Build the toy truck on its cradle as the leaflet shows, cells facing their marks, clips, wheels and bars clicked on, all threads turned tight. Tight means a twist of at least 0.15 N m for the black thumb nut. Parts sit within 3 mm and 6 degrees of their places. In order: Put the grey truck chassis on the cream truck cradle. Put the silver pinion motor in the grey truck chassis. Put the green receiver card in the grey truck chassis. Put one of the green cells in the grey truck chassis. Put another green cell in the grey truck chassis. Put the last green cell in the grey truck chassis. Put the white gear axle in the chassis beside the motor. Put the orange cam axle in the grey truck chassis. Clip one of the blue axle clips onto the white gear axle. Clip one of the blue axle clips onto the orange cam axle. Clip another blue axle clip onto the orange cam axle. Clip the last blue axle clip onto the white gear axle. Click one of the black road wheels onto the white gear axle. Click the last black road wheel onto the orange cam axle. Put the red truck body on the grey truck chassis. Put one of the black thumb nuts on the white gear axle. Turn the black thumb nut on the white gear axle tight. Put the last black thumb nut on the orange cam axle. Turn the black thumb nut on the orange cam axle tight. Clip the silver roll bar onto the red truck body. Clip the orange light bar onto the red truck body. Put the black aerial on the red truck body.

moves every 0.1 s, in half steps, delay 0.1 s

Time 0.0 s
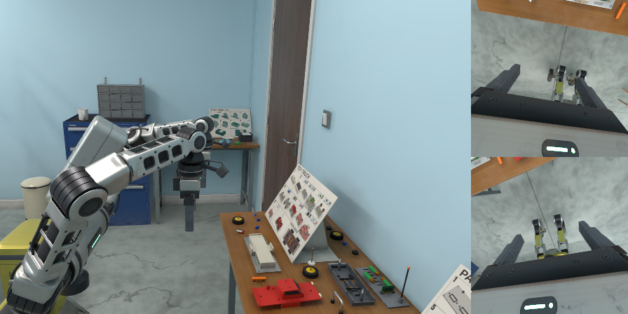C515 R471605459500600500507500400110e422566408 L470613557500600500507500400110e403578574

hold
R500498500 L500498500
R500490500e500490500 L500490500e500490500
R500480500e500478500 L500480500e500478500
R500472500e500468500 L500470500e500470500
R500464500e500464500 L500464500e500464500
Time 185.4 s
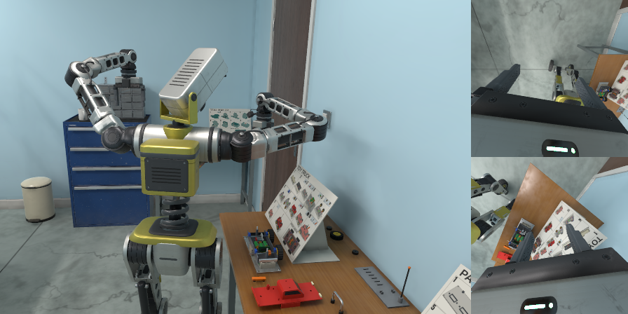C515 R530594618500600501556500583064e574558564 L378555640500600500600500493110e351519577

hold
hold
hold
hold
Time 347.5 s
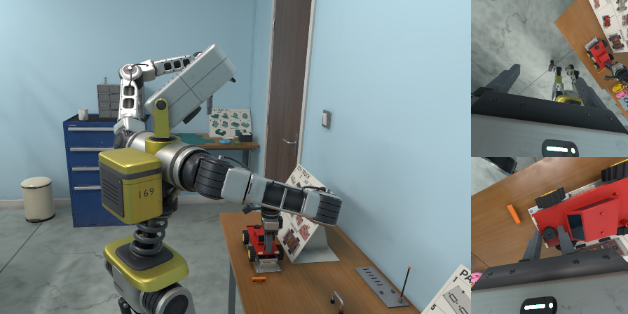C515 R532663523500600500486500599032e559592458 L461555614500600500569500428110e398519584

R500500500500384500500
R500500500500384500500
R500500500500384500500
R500500500500384500500e503482507
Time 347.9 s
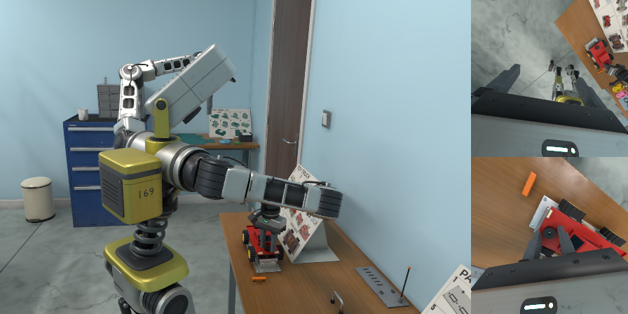C515 R532663523500600500420500560032e559589459 L461555614500600500569500428110e398519584

R500500500500384502500
R500500500500384502500
R500500500500384500500
R500500500500384500500e503482509
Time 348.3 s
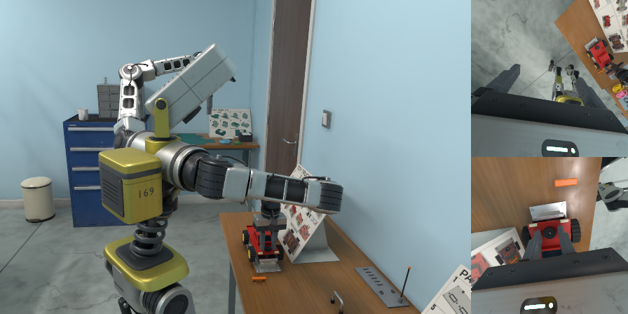C515 R532663523500600500403500476032e560585461 L461555614500600500569500428110e398519584

R500500500500384500500
R500498500500384500500
R500500500500384502500
R500500500500384502500
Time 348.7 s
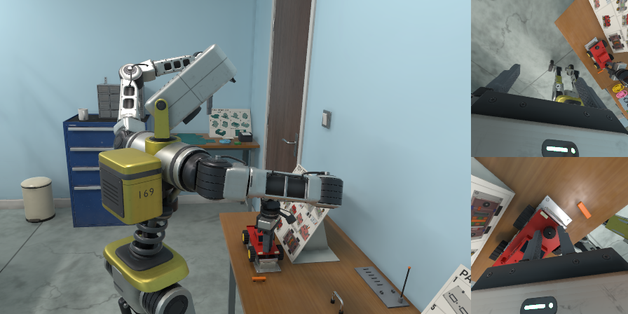C515 R532663523500600500468500405032e560582462 L461555614500600500569500428110e398519584

R500500500500384500500e500482510
R500500500500384500500
R500498500500384500500
R500500500500400500468
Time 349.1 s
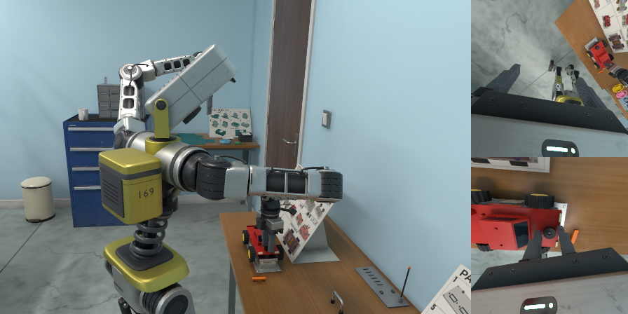C515 R532663523500600500544500410032e560579464 L461555614500600500569500428110e398519584

R500500500500482500500
R500500500500570500500
R500500500500610500500e501506494
R500500500500616500500
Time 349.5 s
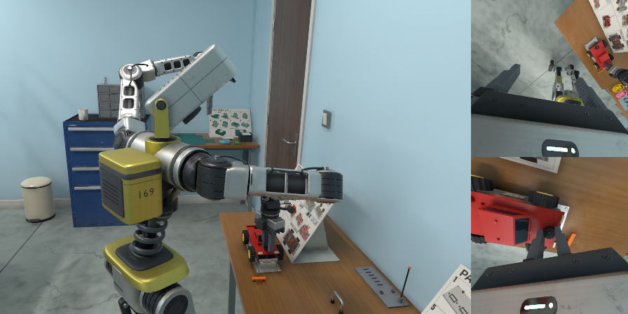C515 R532663523500600500548500412022e560579463 L461555614500600500569500428110e398519584

R500500500500616500500
R500500500500618500500
R500500500500618500500
R500500500500616500500
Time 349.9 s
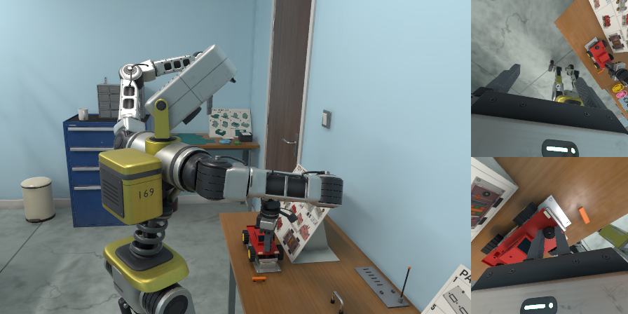C515 R532663523500600500461500408022e560582462 L461555614500600500569500428110e398519584

R500500500500616500500e499510496
R500500500500616500500
R500500500500616500500
R500500500500616500500
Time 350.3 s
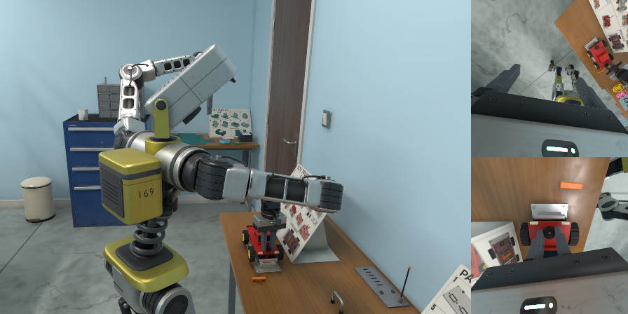C515 R532663523500600500404500472022e560585461 L461555614500600500569500428110e398519584

R500500500500616500500e496514497
R500500500500616500500
R500500500500616500500
R500500500498612500500e498510498
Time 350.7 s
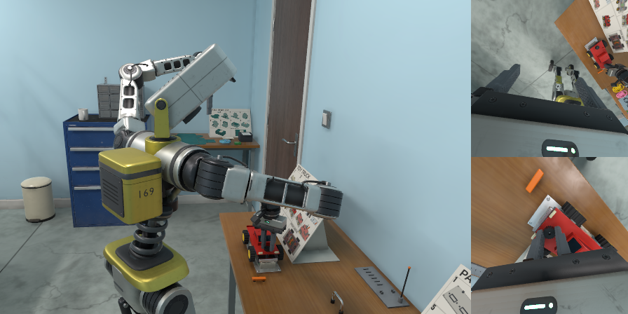C515 R532663523500600500418500557022e559588459 L461555614500600500569500428110e398519584

R500500500498586500500
R502500500500556500500
R500500500500492500500
hold
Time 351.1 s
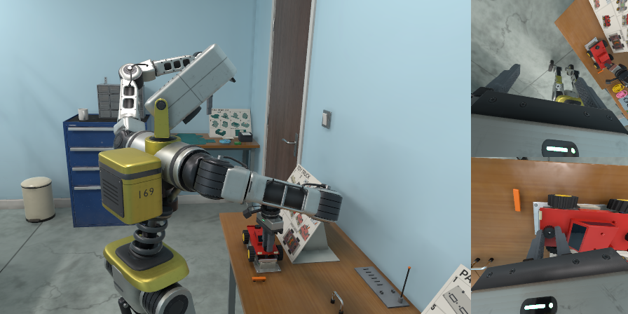C515 R532663523500600500457500590022e559590458 L461555614500600500569500428110e398519584

hold
hold
hold
hold
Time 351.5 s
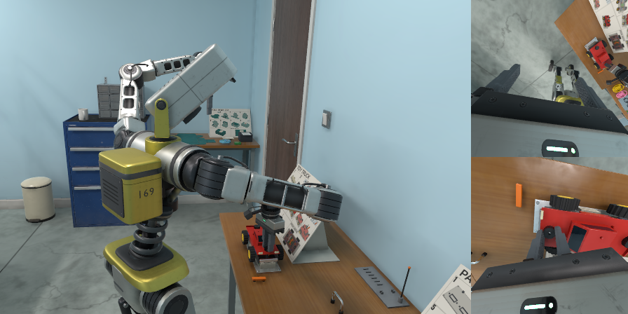C515 R532663523500600500448500586022e559590459 L461555614500600500569500428110e398519584

hold
hold
hold
R498500500500498500510
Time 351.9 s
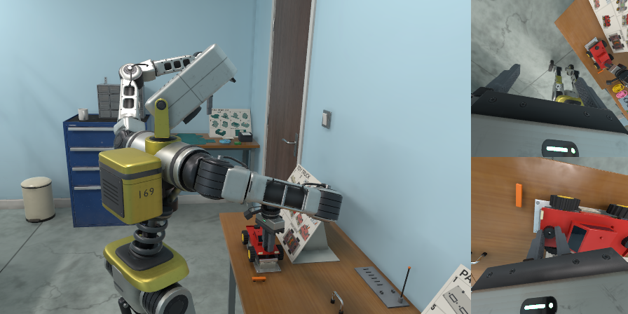C515 R532663523500600500448500586022e559590459 L461555614500600500569500428110e398519584

hold
hold
hold
R500498500
R500486500
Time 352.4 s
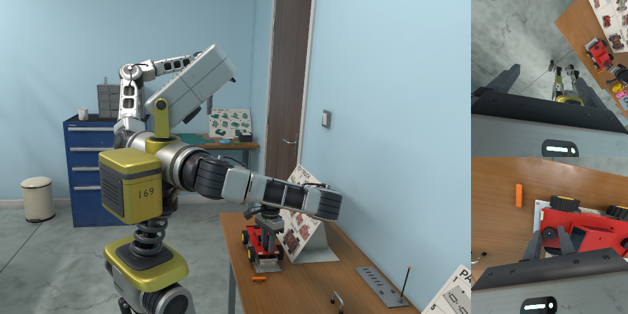C515 R532663523500600500448500585032e559590459 L461555614500600500569500428110e398519584

R500474500500498500500
R502470498500494500500
R505474493500490502500
R522484479500480500500
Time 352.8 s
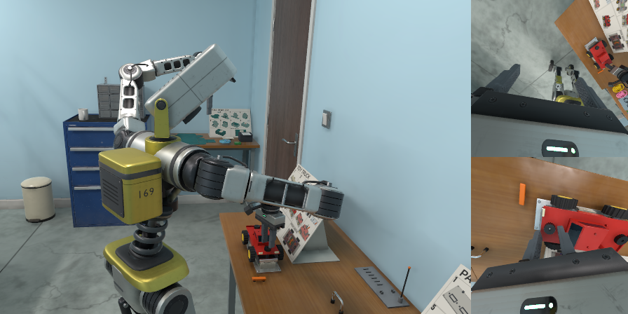C515 R532658523500600500446500584032e560588458 L461555614500600500569500428110e398519584

R539492462500472500497
R556500444500464500500
R566504432500456500500
R571506429500454500500
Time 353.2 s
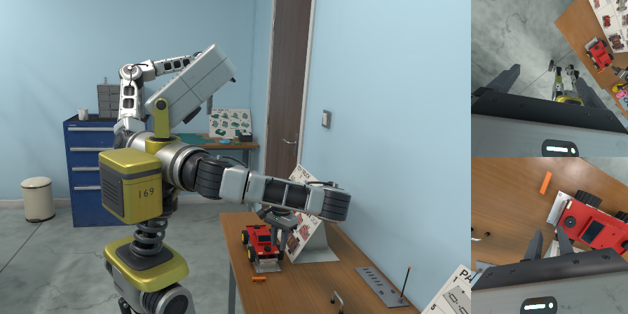C515 R542656513500600500427500568029e560585448 L461555614500600500569500428110e398519584

R573508427500454500500e486478423
R573508427500454500500
R573508427500454500500
R571510427500454500500
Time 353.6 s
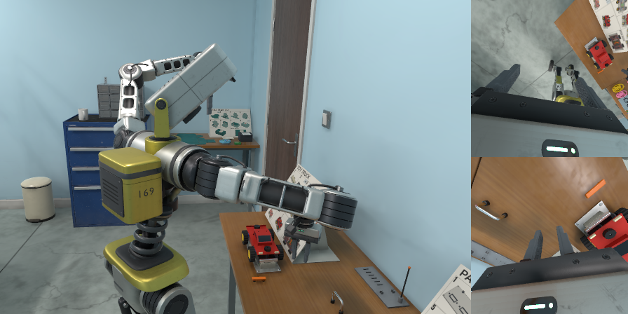C515 R558658497500600500408500538029e557580430 L461555614500600500569500428110e398519584

R571510429500454500497
R571512429500454500497
R568514432500454500500
R558514443500460500500
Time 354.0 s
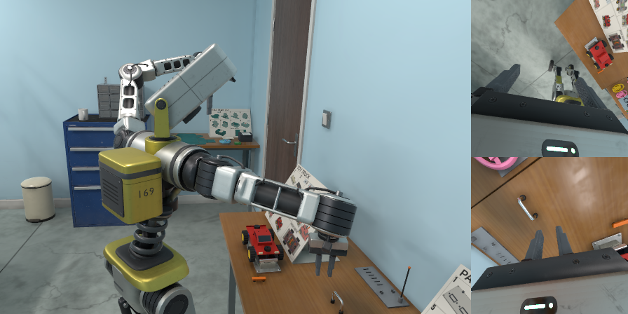C515 R572660483499600500400499509026e553579419 L461555614500600500569500428110e398519584

R544516457500466500500
R525516474500476498500
R512516488500486498500
hold
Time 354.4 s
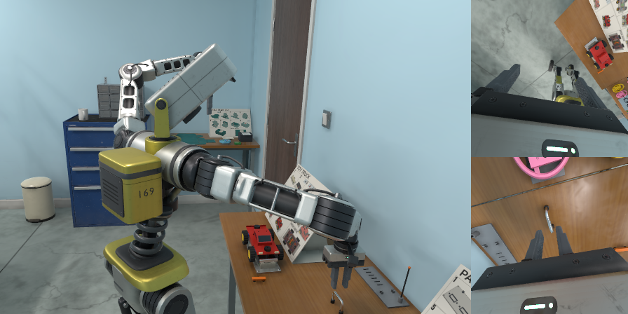C515 R582664473500600500402500482026e551578415 L461555614500600500569500428110e398519584

R500502500500498500500
hold
R500500500
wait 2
R498510500498498500500
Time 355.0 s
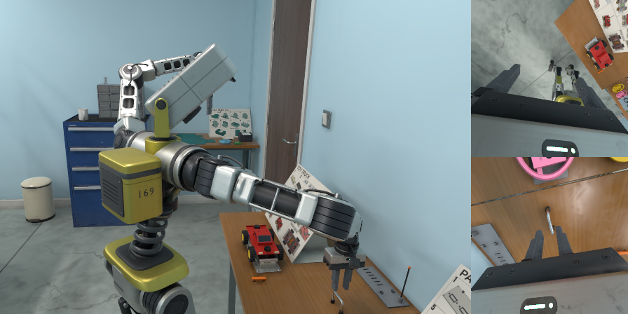C515 R583665472500600500402500480026e551579415 L461555614500600500569500428110e398519584

R496518497498496500500
R497526495
R496528497500498500500
R498526500
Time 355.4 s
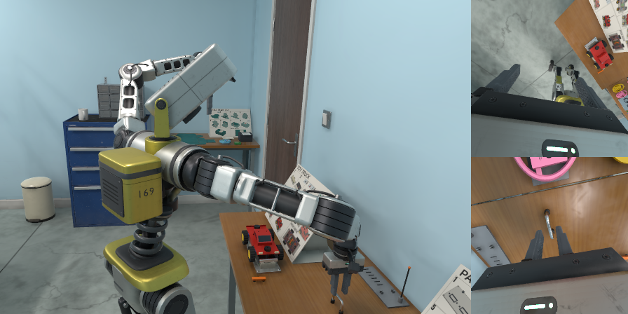C515 R582669472500600499402500478026e551580416 L461555614500600500569500428110e398519584

R500520500
hold
hold
R500500500500500500474
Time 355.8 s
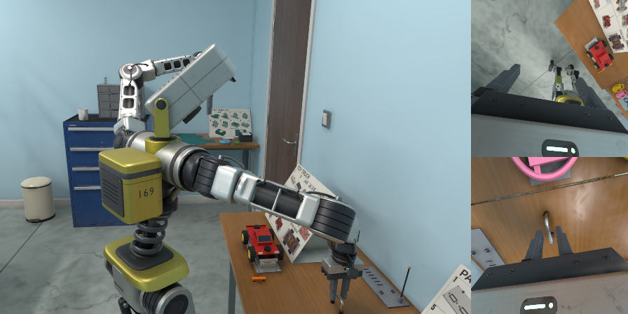C515 R582672472500600499402500478026e552581417 L461555614500600500569500428110e398519584

hold
hold
hold
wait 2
R500488500
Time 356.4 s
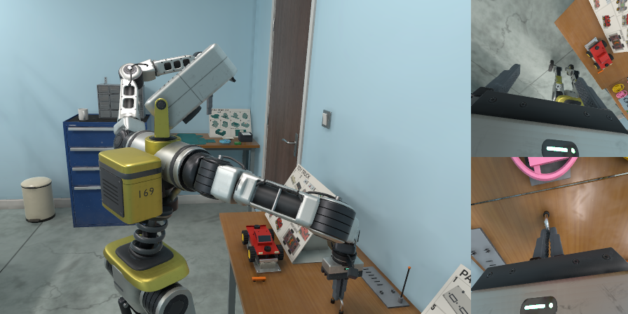C515 R582672472500600499402500478006e552581418 L461555614500600500569500428110e398519584

R500474500
R497472504500496500500
R492476513500492500500
R478474533500484500500
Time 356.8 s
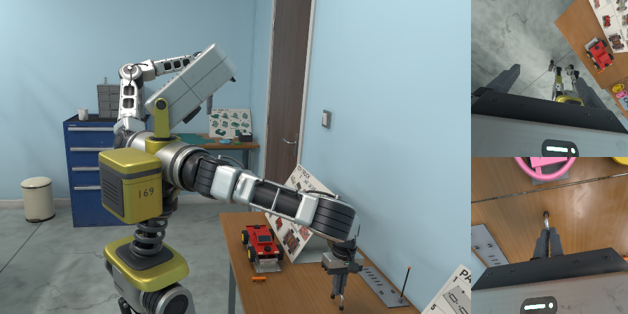C515 R581668472500600499403500476006e551580416 L461555614500600500569500428110e398519584

R465470553500472500500e511494518
R454468567500464500500e517494531
R449466577500458500500e520498540
R446466582500456500500e522498548
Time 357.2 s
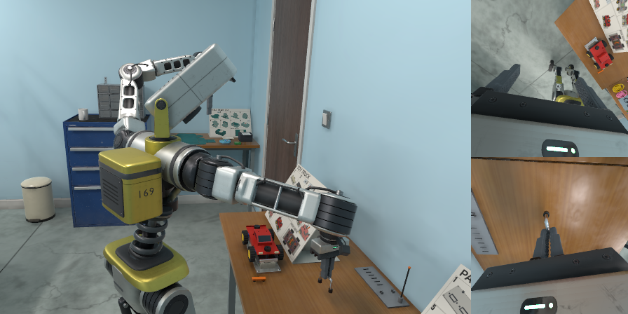C515 R573661485500600500411500455006e553579420 L461555614500600500569500428110e398519584

R444468582500456500500
R444468582500456502500
R446466582500456502500
R446466582500458500500
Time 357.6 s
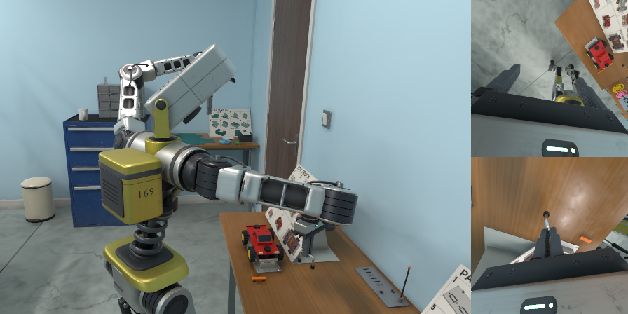C515 R562654501500600499429500430006e558579432 L461555614500600500569500428110e398519584

R444466582502458500500
R444468582502456500500
R446468582500456500500e506486586
R446468582500456500500 Le500500500
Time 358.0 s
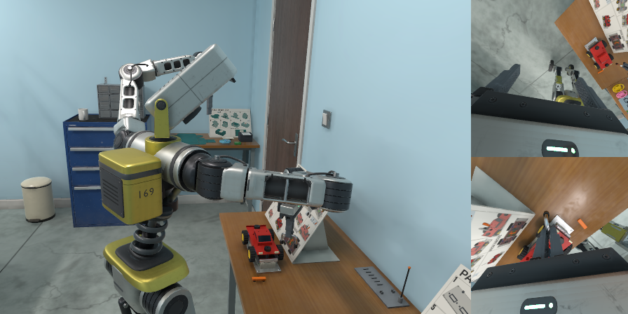C515 R548646521501600500460500408006e561578449 L461555614500600500569500428110e398519584

R444468580500456500500
R444472582502456500500
R446482582502456502500
R451498575500462502500
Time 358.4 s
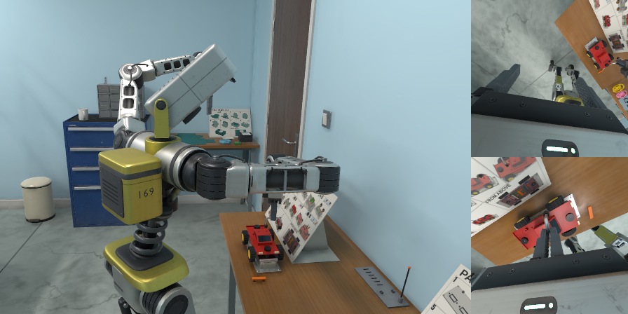C515 R535639540500600500493500400006e560575469 L461555614500600500569500428110e398519584

R459518562500468500500
R471540542502476500500
R484552524502486500500
R492546511
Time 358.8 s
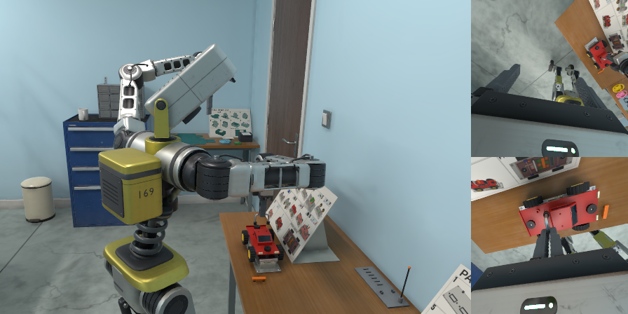C515 R527645551500600500515500401006e554577485 L461555614500600500569500428110e398519584

R499530504500498498500
R500514500
R500504498
hold
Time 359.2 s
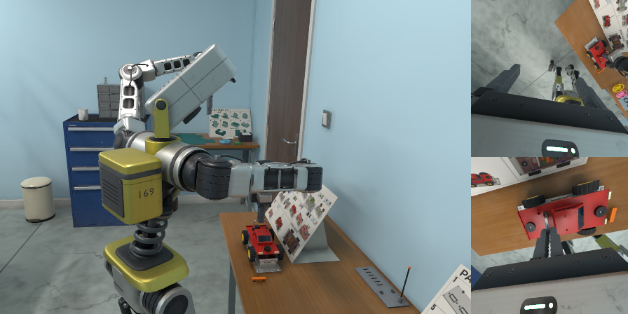C515 R527651552500600500517500401006e553581487 L461555614500600500569500428110e398519584

hold
hold
R500504500
R500510500
R500512500
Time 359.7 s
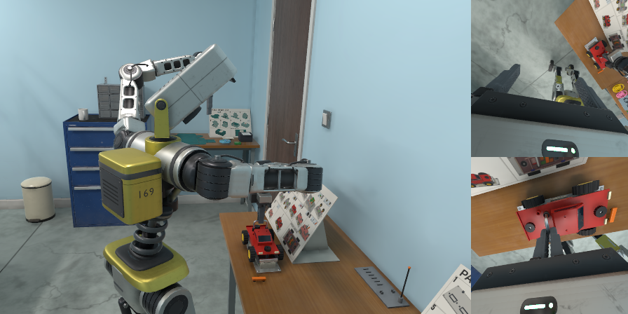C515 R527651552501600500517500401006e553581487 L461555614500600500569500428110e398519584

R500510500
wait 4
R500500500
hold
hold
R500502500
R500504502
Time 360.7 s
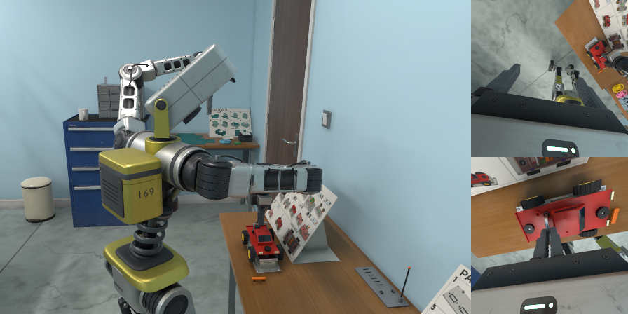C515 R527653552501600500517500401006e553582487 L461555614500600500569500428110e398519584

R498508502
R498510500
R500508500
R500508500
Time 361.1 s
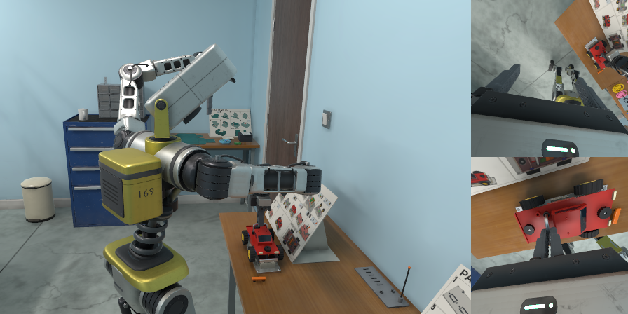C515 R527655552501600500517500401006e552583487 L461555614500600500569500428110e398519584

R500510500
R500512500
R500516500
R500518498
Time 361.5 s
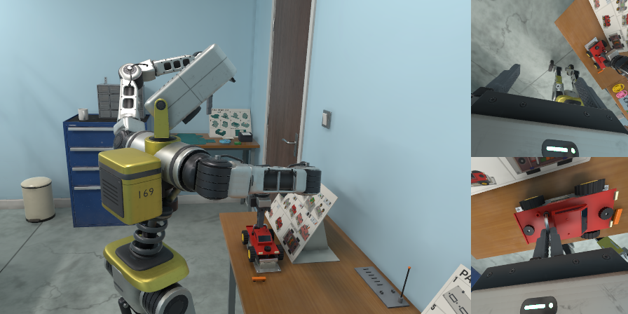C515 R527655552501600500517500401006e552583487 L461555613500600500569500428110e398519584

R501520496
hold
hold
R500502498
hold
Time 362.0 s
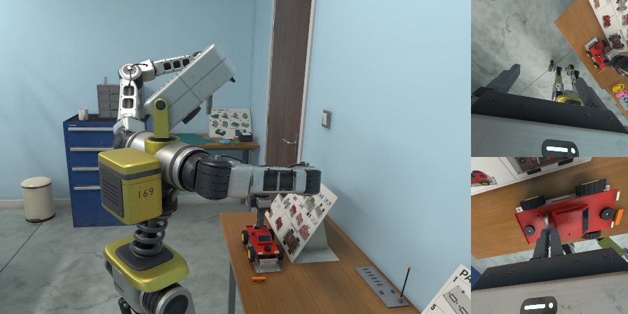C515 R527656553501600501517501401006e552584487 L460555613500600500569500428110e398519584

R500502500
R500502500500500500500
hold
hold
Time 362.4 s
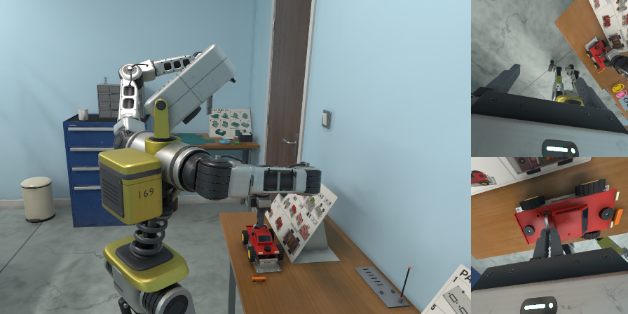C515 R527656553501600500517500401006e552584487 L461555614500600500569500428110e398519584

R500502498500500500511
hold
hold
hold
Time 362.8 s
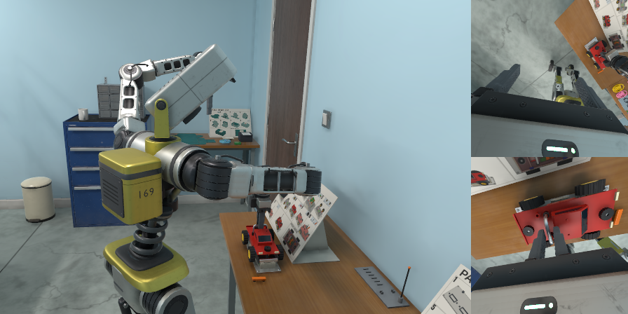C515 R527656552501600500517500401017e552584487 L461555614500600500569500428110e398519584

R500492500
R500478500
R500470500
R500468498500502500500
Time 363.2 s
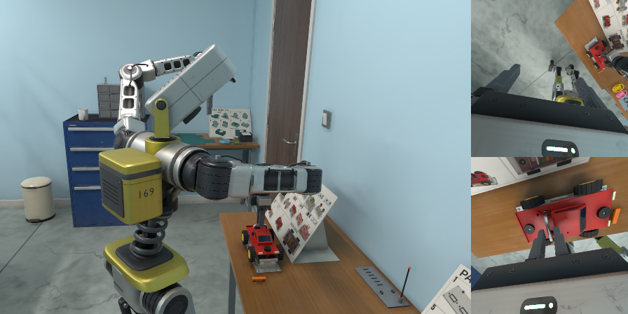C515 R527653552501600500517500401017e553583487 L461555614500600500569500428110e398519584

R498476486500504502503
R498488463
R496498439500502500500
R496504416498504500500
